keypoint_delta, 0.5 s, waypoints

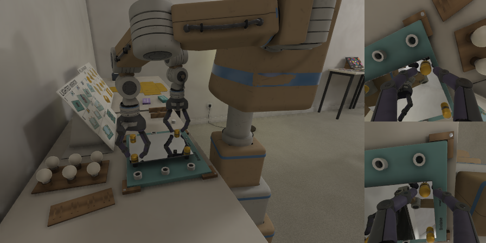R -19 358 754, 0 100 0, 99 0 12, 31, tips 0 -24 146, 0 23 147. L -160 358 553, 0 100 0, -100 0 9, 31, tips 0 24 146, 0 -24 147. Base. Camera 425, 0 39 92, 100 -1 0

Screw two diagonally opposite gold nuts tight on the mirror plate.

R499500500534500458467499542t500500500i500501499 L499500500526501452477500548i500500500 B500500500
